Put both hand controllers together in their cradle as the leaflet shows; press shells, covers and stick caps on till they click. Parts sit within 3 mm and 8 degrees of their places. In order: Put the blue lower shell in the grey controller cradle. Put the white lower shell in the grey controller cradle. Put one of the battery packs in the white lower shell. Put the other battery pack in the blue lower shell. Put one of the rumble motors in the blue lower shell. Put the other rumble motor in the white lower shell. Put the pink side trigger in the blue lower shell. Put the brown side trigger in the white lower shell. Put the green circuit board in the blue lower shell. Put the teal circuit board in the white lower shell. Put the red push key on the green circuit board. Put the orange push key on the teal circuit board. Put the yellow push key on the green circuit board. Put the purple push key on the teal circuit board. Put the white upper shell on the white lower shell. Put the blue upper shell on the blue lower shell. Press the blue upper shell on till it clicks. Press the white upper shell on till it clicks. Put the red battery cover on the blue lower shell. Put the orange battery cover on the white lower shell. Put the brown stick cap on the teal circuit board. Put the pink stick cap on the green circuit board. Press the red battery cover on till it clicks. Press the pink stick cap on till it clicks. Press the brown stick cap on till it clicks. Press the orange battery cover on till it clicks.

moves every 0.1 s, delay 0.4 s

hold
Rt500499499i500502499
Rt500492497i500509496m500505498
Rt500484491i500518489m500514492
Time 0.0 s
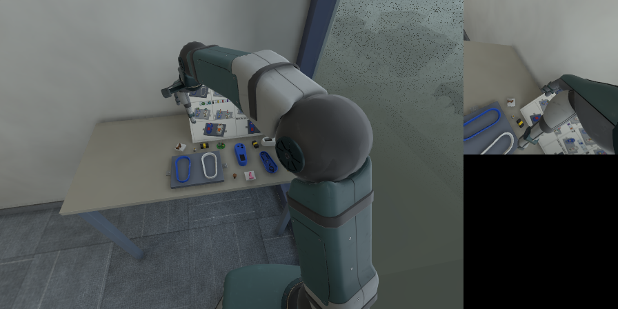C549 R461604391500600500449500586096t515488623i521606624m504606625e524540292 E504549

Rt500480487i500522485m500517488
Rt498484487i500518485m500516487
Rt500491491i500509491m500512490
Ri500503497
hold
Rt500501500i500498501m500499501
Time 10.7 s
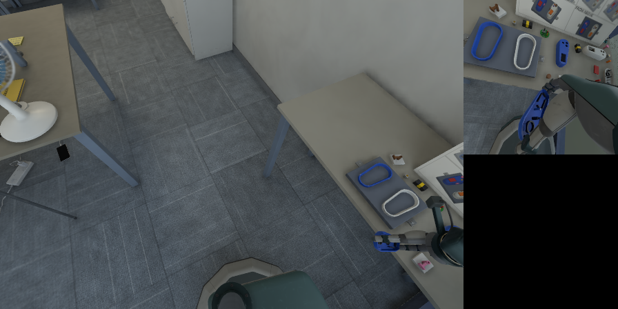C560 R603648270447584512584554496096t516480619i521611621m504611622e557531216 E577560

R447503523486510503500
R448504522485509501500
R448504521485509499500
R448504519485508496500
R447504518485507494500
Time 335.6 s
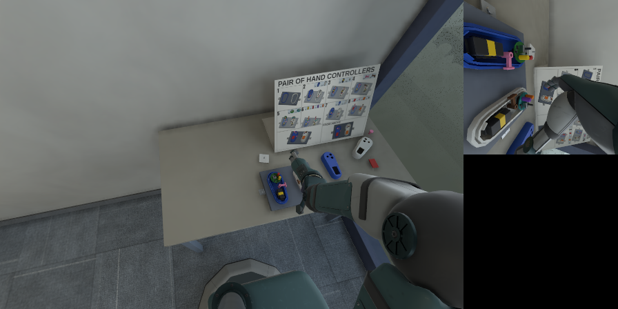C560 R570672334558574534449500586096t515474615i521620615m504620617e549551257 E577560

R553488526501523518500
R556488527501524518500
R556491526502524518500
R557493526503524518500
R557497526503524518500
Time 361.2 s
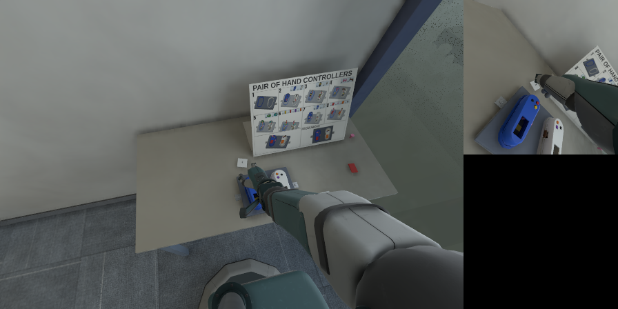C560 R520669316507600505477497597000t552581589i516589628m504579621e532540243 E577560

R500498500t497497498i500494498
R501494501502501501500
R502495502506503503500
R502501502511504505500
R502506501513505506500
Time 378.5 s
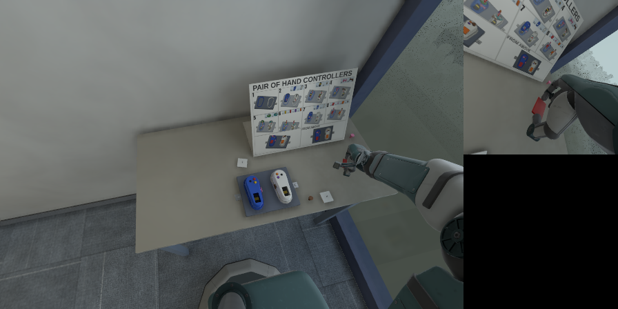C560 R601668336508600498534499594022t517521606i517572608m506545565e564552253 E577560

R445501482500490501500
R445502482500489500500
R445502483500489500500
R445502483499489501500
R444503482499488501500
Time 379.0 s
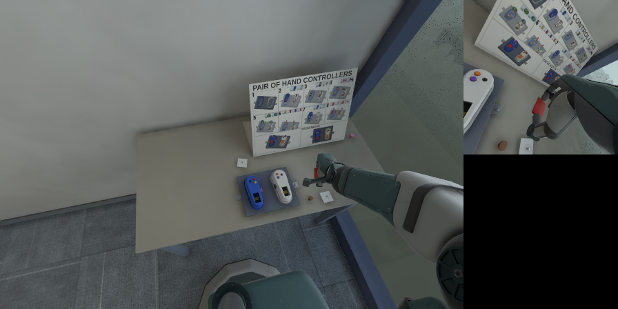C560 R573667326508600499519500598022t517521606i517572608m506545565e552544247 E577560

R444504483500487501500
R446505483500487501500
R449506484500488501500
R460510487500490501500
R476516493
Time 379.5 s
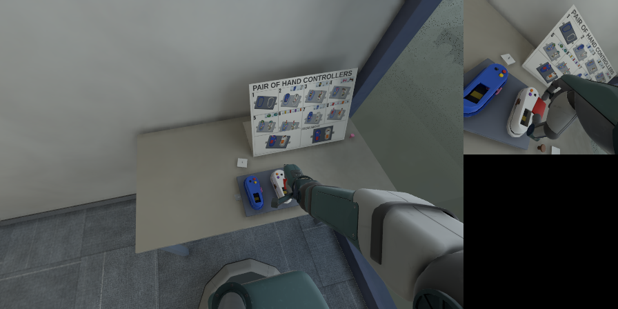C560 R545668316508600500497500600022t517521606i517572608m506545565e541539242 E577560

R488516498499498501500
hold
hold
hold
hold
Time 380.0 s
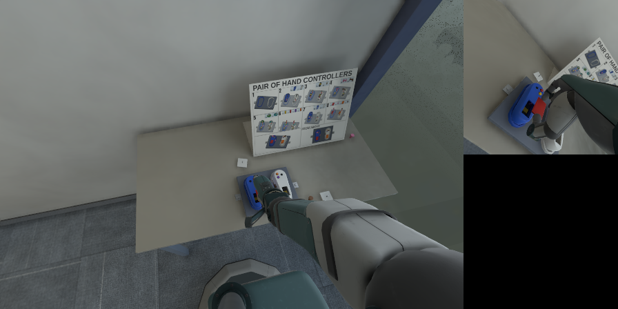C560 R524673309508600502479500598022t517521606i517572608m506545565e533540244 E577560

R499502500498499499500
R498504500496498499500
R499505500496499499500
R499505500497500499500
R500504500
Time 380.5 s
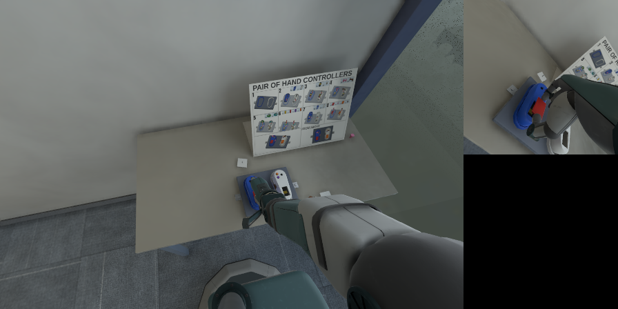C560 R522675308507600501479500598022t517521606i517572608m506545565e532541245 E577560

R500502500
R501502500500500500500
R501502501
R501501502
R501501502
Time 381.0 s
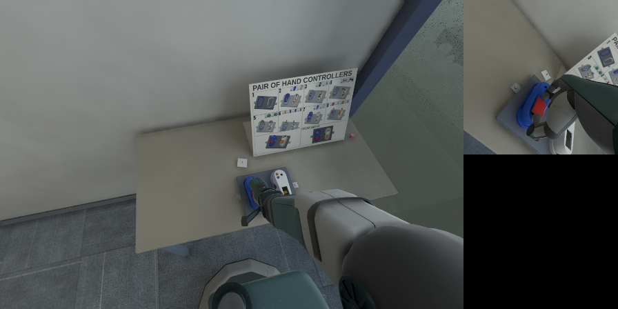C560 R522677308509600496477506597022t517521606i517572608m506545565e532543247 E577560

R502502501503500500500
R501502500505500501500
R500502498505500501500
R500501498505500501500
hold
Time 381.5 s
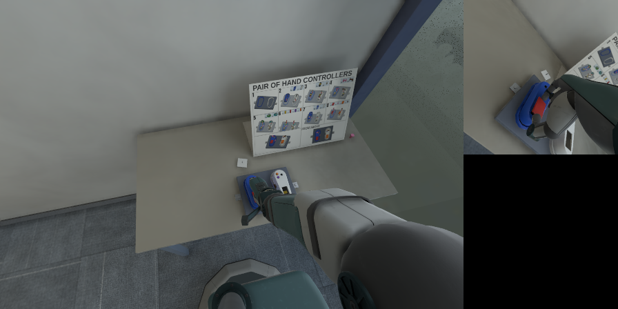C560 R522678309509600496477506597022t517521606i517572607m506545565e532543248 E577560

R500501499501500500500
hold
hold
Rt500501500i500497499
Ri500499500
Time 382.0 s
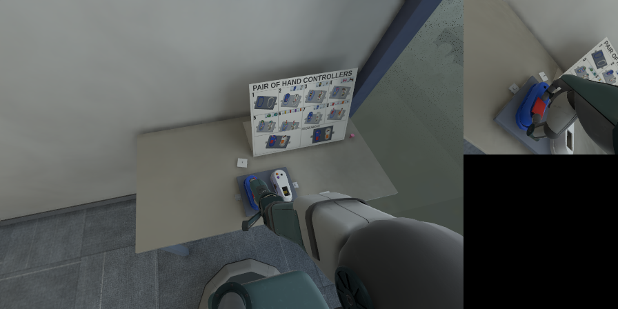C560 R522678309508600504477498597022t516522606i517572608m506545565e532544248 E577560

Rt500499500i500501500
Rt498497500i500503500
Rt499496500i500504500
Rt500497500m500500501
Rm500499505
Rm500500506
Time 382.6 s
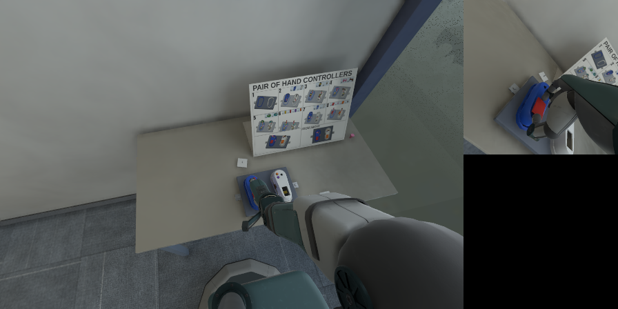C560 R522678309508600504477497597022t516521606i517572608m506545565e532544249 E577560

Ri499500500m500500506
Rm500500504
Rm500499503
R500498500
R500491500m500500501
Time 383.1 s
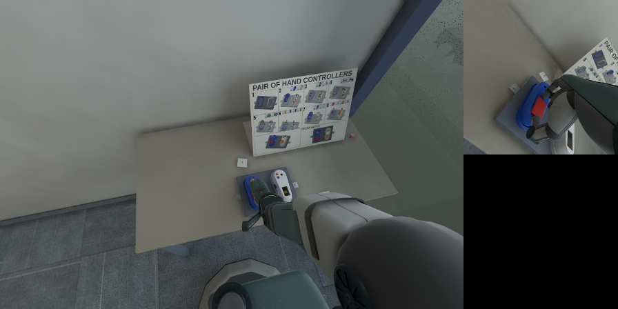C560 R522678309508600504477498597027t516518606i517576608m506544569e532544249 E577560

R501483502500501500500
R506479513500503501500
R511480527499506502500t500501500i500498500
R515487539499508503500m500500499
R518494546499509503500m501500500
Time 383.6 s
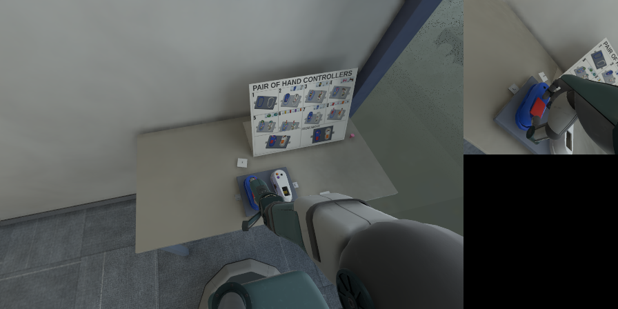C560 R522677309508600504477498597027t516518606i516576608m506543574e532543247 E577560

R520501548499509503500t500502500i500498500m500500499
R520505548500508503500t501501500i500499500m500500501
R519508544500507502500i500501500
R517509538500507502500i500501500
R513508530500505502500
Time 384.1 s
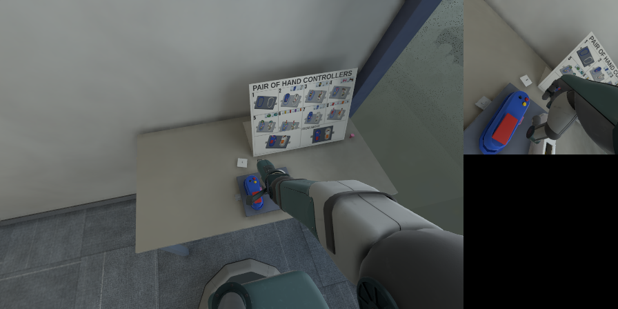C560 R527669324504600502488499599026t516519606i516575608m506544574e535543247 E577560

R509506522501503501500
R506503511501502501500
R503501503
hold
hold
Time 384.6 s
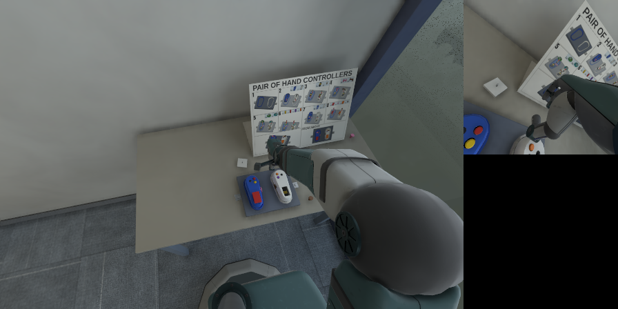C560 R536673346500600500502500600025t517520606i516575608m506544575e539553260 E577560

B502500500
B510500500
B520500500
B531500500
B540500500
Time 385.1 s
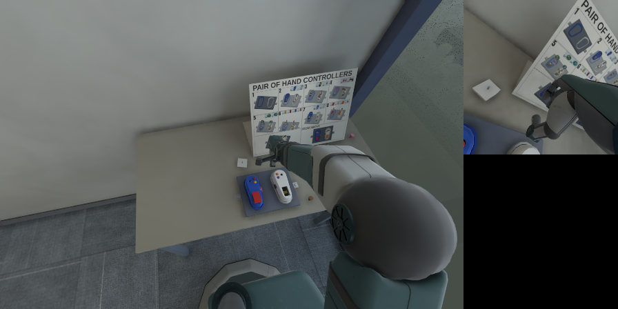C560 R537674350499600501504499600025t517520606i516575608m506544575e539555262 E577560

B548500500
B555500500
B561500500
B565500500
B567500500
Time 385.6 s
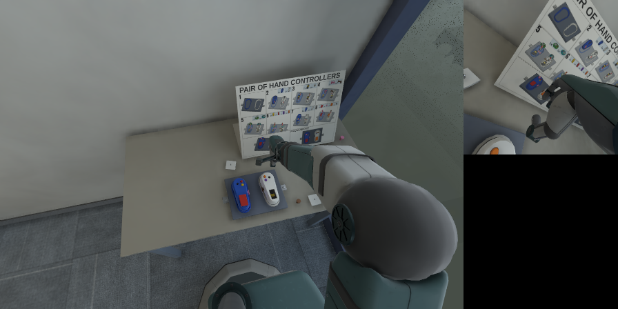C560 R538673350499600501504499600025t517520606i516575608m506544575e540555262 E577560

B567500500
B566500500
B563500500
B559500500
B553500500
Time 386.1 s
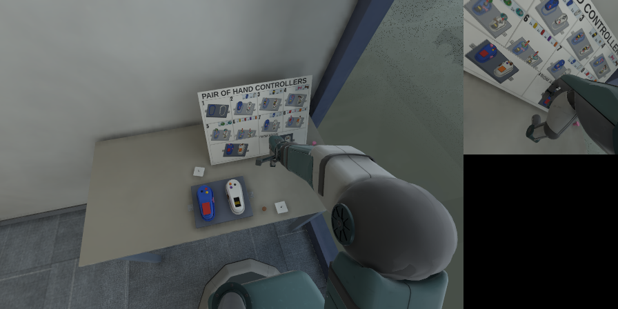C560 R537674349499600501504499600025t517520606i516575608m506544575e536555261 E577560

B545500500
B536500500
B526500500
B516500500
hold
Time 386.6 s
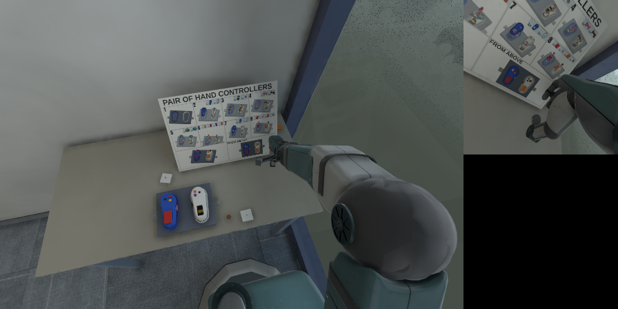C560 R537674349499600501504499600025t517520606i516575608m506544575e537555261 E577560

hold
R499499501 B500500500
R502498508
R505496518500501500500
R506492529500502501500
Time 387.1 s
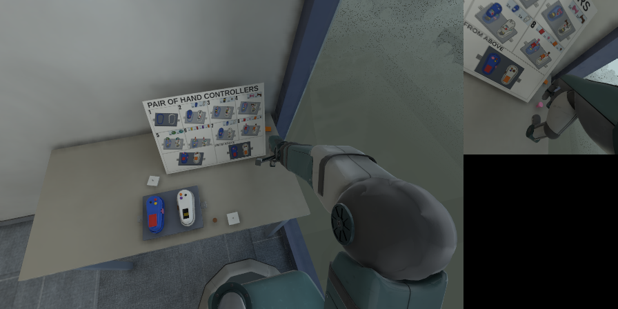C560 R537674349499600501504499600025t517520606i516575608m506544575e539555262 E577560

R507490538500502501500
R509492545500502501500
R509496549500502501500
R509503550500502501500
R510511546501502501500
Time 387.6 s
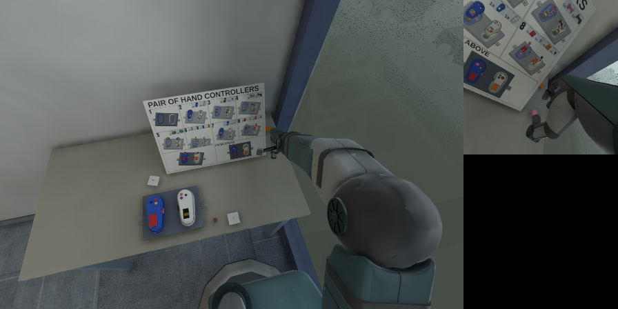C560 R540670362498600500506500600025t517520606i516575608m506544575e540560266 E577560

R507523532
R504533516501501500500
R502531506
R501524502501501500500
R500513500
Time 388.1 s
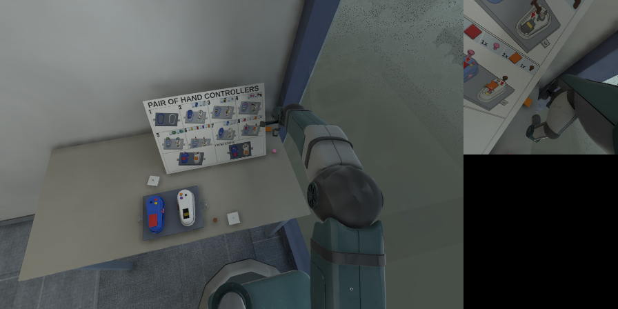C560 R544673384497600500509501600025t517520606i516575608m506544575e542576276 E577560

hold
hold
R500499499500500500500
R500500500t500501500
R499501503i500498499m500500498
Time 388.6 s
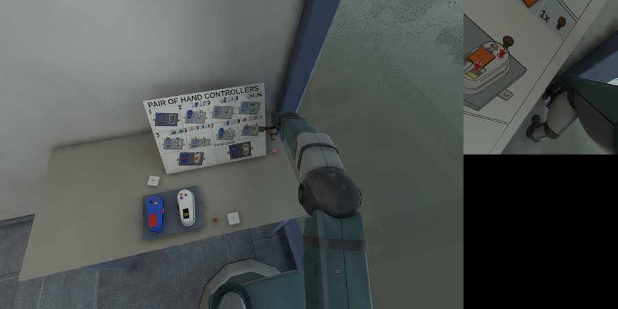C560 R544685387496600500510500599025t517520606i516575608m506544575e543589281 E577560

R498502507500499499500t500502500i500497500m500500499
R495503510500498499500i500498500m500500499
R493504512i500499500m500500498
R493506511500499500500m500500501
R493507510
R495507506
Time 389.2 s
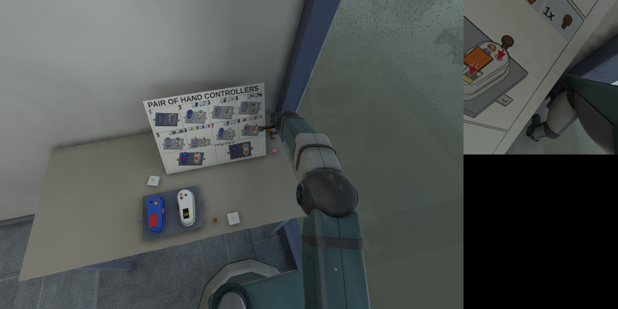C560 R544686389497600500509500600022t517521606i517572607m506544574e542591282 E577560

R497507503
R499506501
R499505500
R500504499
R500503499
